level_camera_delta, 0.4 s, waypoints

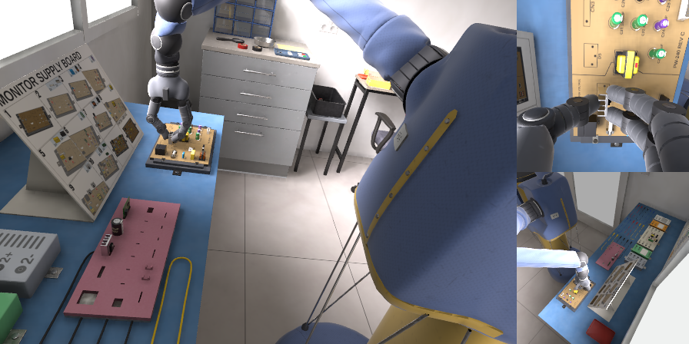R -183 466 876, 7 100 1, 100 -7 3, 6, tips 0 -15 176, 15 13 178, -15 14 178. Camera 531, 9 53 84, 99 -17 0

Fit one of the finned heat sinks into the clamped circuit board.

R500503501500500500494t500520490i500484493m500484493
